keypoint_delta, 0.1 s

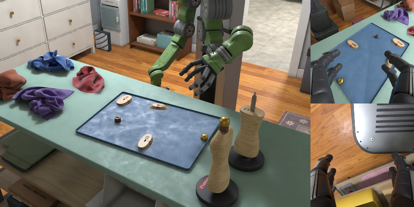R -7 1180 1848, 0 100 0, 51 0 -86, 126, tips 18 -74 147, 18 74 147, -18 74 147, -18 -74 147. L 125 642 1196, -76 62 -19, -25 0 97, 98, tips 18 57 147, 18 -57 147, -18 -56 147, -18 56 147. Base. Camera 1627, -1 52 85, 100 1 0

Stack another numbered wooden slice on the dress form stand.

R500500500t500500500r500500500 L460519497509494531470495533t500500500i500500500m500500500r500500500 B500500500
